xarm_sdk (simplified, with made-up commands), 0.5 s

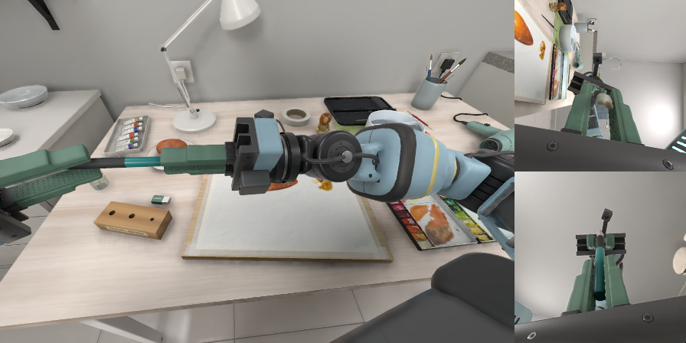R 440 -2 268, 16 98 13, 36 7 -93, 11. L 455 92 281, 26 -96 -6, -19 -11 98, 20. Base. Head -21 45. Camera 229 -29 437, 66 -25 -71, -36 -93 0
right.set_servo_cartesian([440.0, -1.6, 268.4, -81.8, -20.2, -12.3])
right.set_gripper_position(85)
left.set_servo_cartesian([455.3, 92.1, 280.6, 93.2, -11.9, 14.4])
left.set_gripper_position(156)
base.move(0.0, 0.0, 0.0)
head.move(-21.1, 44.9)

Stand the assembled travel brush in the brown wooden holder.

right.set_servo_cartesian([439.9, -1.7, 268.5, -81.8, -20.2, -12.3])
right.set_gripper_position(0)
left.set_servo_cartesian([455.3, 92.2, 280.7, 93.2, -12.0, 14.4])
left.set_gripper_position(4)
base.move(0.0, 0.1, 0.0)
